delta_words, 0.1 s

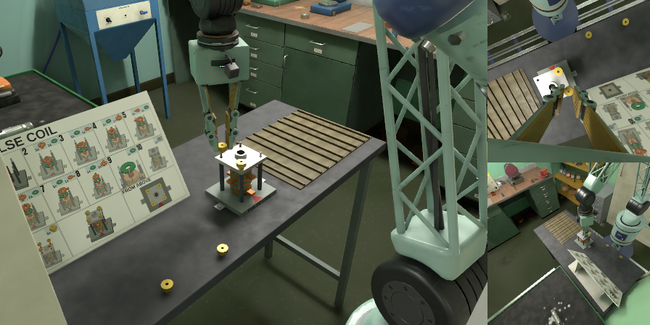R -53 514 874, 0 100 -1, -96 0 -29, 23. Base. Camera 693, 0 55 83, 100 0 0

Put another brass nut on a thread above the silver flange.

R left 4 down 5 away 15 tipaway 1 ccw 5 close 9 B500500500
